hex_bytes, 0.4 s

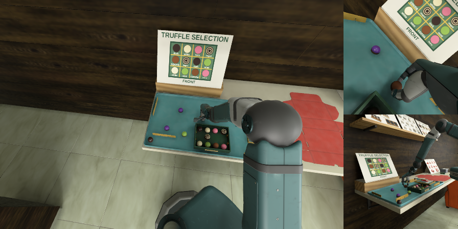R 186 759 457, 0 100 0, 0 0 100, 13, tips 16 27 124, 16 66 125, 6 44 70. Base. Head 55 58. Camera 797, 0 85 53, 100 0 0

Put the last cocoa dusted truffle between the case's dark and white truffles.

84B6AE57F800800800FFF8008008007F97E77F38018017D3800800800800800
